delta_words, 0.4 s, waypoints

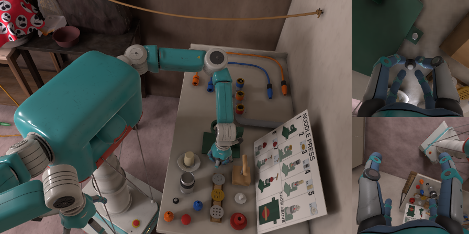R -226 772 266, 0 100 0, 52 0 85, 126, tips 0 -73 123, 72 0 123, 0 72 123, -72 0 123. L 195 1129 662, 0 100 0, 94 0 -35, 30, tips 0 22 123, 21 0 123, 0 -22 123, -22 0 123. Base. Camera 1147, 1 78 63, 100 -1 0

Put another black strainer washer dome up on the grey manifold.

R right 0 tipaway 0m500500500 L down 4 tipaway 0 open 1t500500500i500500500m500500501r501500500 B499500501
